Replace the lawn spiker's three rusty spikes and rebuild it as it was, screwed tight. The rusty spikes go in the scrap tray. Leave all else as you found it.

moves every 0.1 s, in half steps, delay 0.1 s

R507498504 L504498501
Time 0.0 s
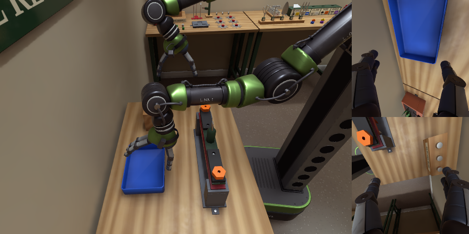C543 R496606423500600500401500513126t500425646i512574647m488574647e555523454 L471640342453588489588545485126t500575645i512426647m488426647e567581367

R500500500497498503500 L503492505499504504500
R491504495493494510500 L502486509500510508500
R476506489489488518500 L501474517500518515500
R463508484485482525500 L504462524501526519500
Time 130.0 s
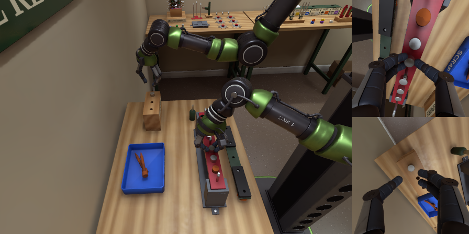C543 R464626438500600500592500460031t500475645i512524646m488523646e566584423 L524639352509600501402509480015t500517644i512486646m488484646e608592308

L498432478500496504500t500507501i500492500m500493500
R502500498 L502428456498492508500t500505501
R502518498 L507448420498488512500t500504501
R504536500 L509476396498488512500t500502501i500497501
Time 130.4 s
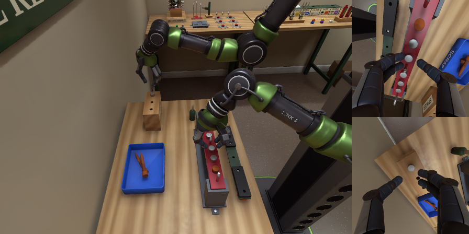C543 R464626438500600500592500460031t500475645i512524646m488523646e566584423 L523629349507600501403507478027t500523644i512479646m488478646e609592308

R504552500 L509516406498490510500
R504556500 L507544436498494506500
R502552500 L504554470
R502544502 L502550488
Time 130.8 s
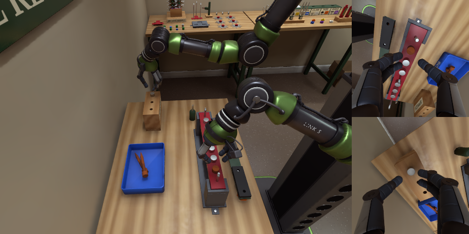C543 R464634438500600500592500460031t500475645i512524646m488523646e566584423 L524629333501600501404501472031t500525645i512476647m488476646e618592304

R502536502 L502542498
R504530500 L502534500
R502518498 L504522500
hold
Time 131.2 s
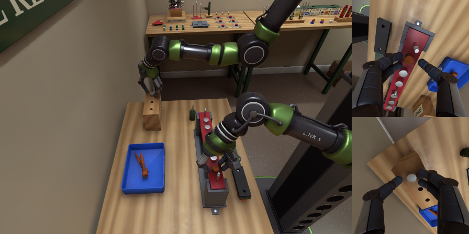C543 R464641439500600500592500460031t500475645i512524646m488523646e567585423 L524637332501600500404501471032t500525645i512476647m488476646e620591303

hold
R502498500
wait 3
R502498500500498500500t500504500i500496500m500497500 Lt500496500i500505500m500504500
Rt500508500i500494500m500494500 L502500500500502500500t500495500i500506500m500510500
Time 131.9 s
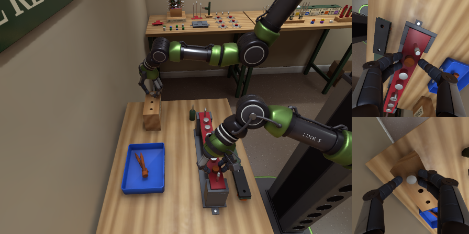C543 R464642438500600500592500460031t500475645i512524646m488523646e567585423 L524639332500600500404500471032t500525645i512476647m488476646e620591303

Rt500508498i500494499m500495499 Lt500495500i500506500m500504500
Rt500502500i500498500m500499500 L502500500500500500500t500495500i500506500m500505500
Rt500504501i500496501m500497501 Lt500495500i500505500m500503500
Rt500502501i500497501 Lt500496499i500504499
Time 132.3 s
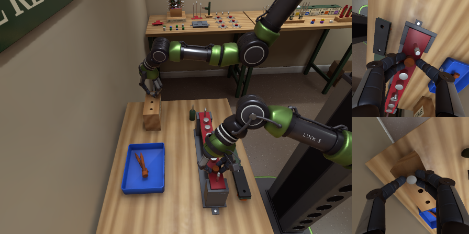C543 R464642438500600500592500461019t500482644i512518646m488519646e567585423 L524639332501600500404501472020t500519645i512482647m488482646e620591303

Rt500503500i500496500m500496500 Lt500487495i500511496m500510497
Rt500506498i500495498m500496499 Lt500485493i500513495m500512495
Rt500512495i500490496m500492497 Li500511495
R502494500t500513494i500490496m500491496 L502494498t500488495i500512495m500511496
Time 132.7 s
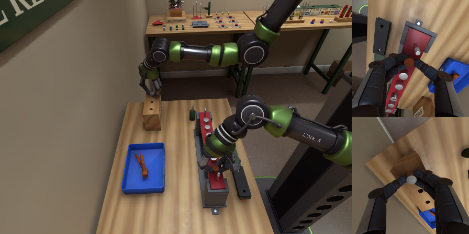C543 R464642438500600500592500461015t500484645i512516647m488516647e567585423 L524639332501600500404501472012t500515644i512486646m488486646e620591303

R502474500 L502476498t500490496i500510496m500509497
R502448500t500511496m500491497 L502454500i500511496
R502416498t500512495i500489496m500490496 L502424500
R502392498t500513495i500488496m500489496 L500400500t500489496m500511496
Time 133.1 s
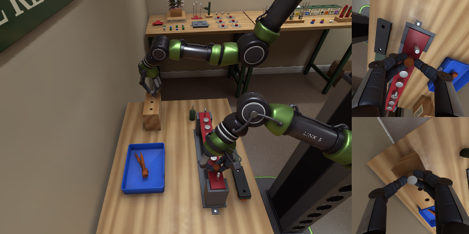C543 R464639439500600500592500461012t500486644i512515646m488516646e567585424 L524636332501600500404501472012t500515644i512486646m488486646e620591303

R504376494t500515494i500487496m500487496 L498382500t500487494i500513495m500512495
R510378486t500516493i500486495m500486495 L490382500502498500500t500485494i500514495m500513495
R529412452 L454414497512496500500t500484493
R549450419t500514494i500488495m500488495 L416456499524494498500
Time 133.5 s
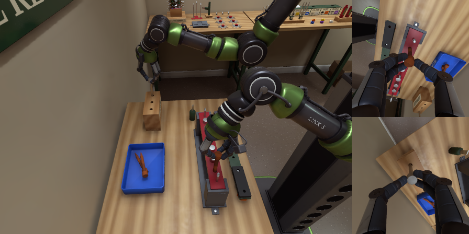C543 R465619438500600500592500461011t500487644i512514646m488515646e565584423 L524617332500600501404500471011t500515644i512486646m488487646e615592305

R563480393502498500500t500512495i500489496m500489496 L390496507532492498500t500485494i500513495
R567488383t500511495i500490496m500490496 L384522515534490498500
R569490381500496500500t500511496 L386536525534490498500t500486494m500512495
R571490383t500510496i500491496 L390544529534490498500
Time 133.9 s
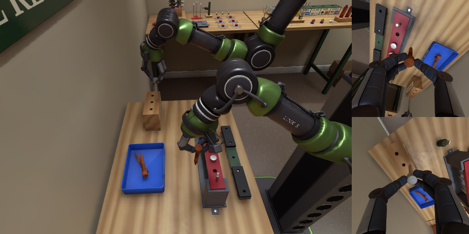C543 R474613422499600501592501462011t500486644i512514646m488515646e572587418 L507614334501599517406507468011t500515644i512486646m488487646e600592311

R571492385m500491496 L392546533534492500500t500487495i500512495m500511496
R571492385500498498500m500491497 L392548535534490500500
R569492383500496498500 L390550537534490500500
R567490385t500512495i500490496m500490496 L394552535534490500500
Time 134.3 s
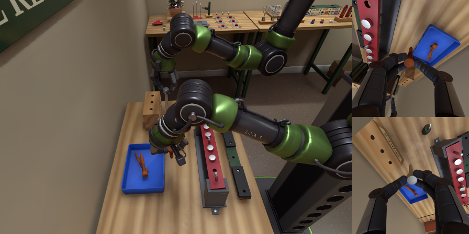C543 R486612401499600501593501463011t500486645i512514646m488515646e580589414 L487622339501593537407515465011t500515644i512486646m488487646e585590313

R565492391 L410560529534490500500
R561492401498498498500 L432568521532490500500
R549492421 L462566512526492500500t500488496i500511496
R537494442498498500500 L484554506518494500500
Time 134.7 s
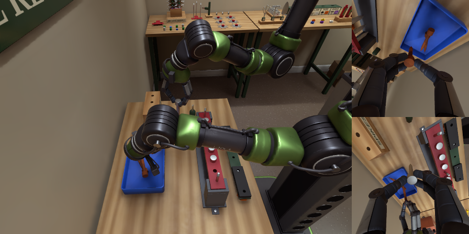C543 R497610382500600501594500465011t500486645i512514646m488515646e585590410 L470632345500584555410523464011t500515644i512486646m488487646e572586313

R522496468 L498532502m500510496
L502514502t500489495i500510496
L502504504502500502500t500490496i500509497m500509497
Lm500508497
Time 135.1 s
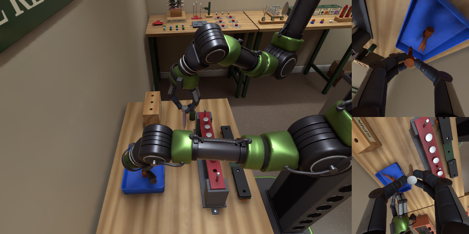C543 R501610374500600500594500465011t500486645i512514646m488515646e586590408 L468639346499579561411526464011t500515645i512486646m488487646e571586312

hold
hold
hold
hold
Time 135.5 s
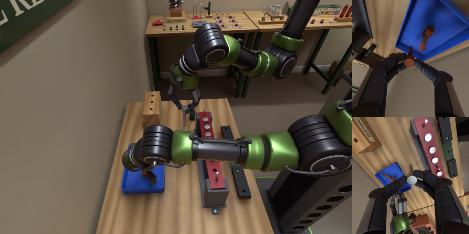C543 R501610374500600500594500465011t500486645i512514646m488515646e586590408 L468639346498579561410526464012t500515645i512486646m488486646e571586312

R502498502 L504498502t500491497i500509497
hold
R502498502 Li500508497
Lt500491497
